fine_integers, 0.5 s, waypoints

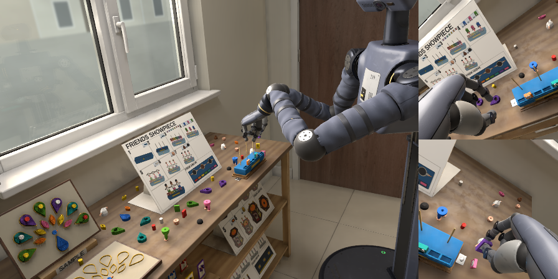R 466 -353 866, 1 14 -99, 83 -56 -7, 0, tips 17 53 119, 21 70 126, 6 36 72, -9 33 68, -20 34 62. L 517 -110 937, 0 0 -100, -93 38 0, 0, tips 16 -45 122, 21 -77 126, 5 -36 72, -9 -33 68, -19 -33 63. Base. Camera 577 1147 1443, 9 -93 -36, -99 -5 -10
46569,-35347,86568,-26666,-14156,-1158,0,1720,5263,11921,2086,6953,12558,565,3635,7195,-935,3287,6762,-1964,3369,6190,51733,-11018,93687,-17475,26054,-12,0,1649,-4506,12234,2122,-7657,12553,548,-3599,7246,-898,-3289,6755,-1950,-3322,6253,0,0,0

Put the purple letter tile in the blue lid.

47547,-27446,82477,-29590,-13034,-3675,0,1844,6085,11523,2039,6079,12364,577,3630,7258,-966,3296,6684,-1855,3451,6165,51722,-11014,93677,-17471,26048,-21,15,1665,-4519,12231,2127,-7689,12531,516,-3622,7262,-926,-3277,6702,-1863,-3343,6267,0,-1,4
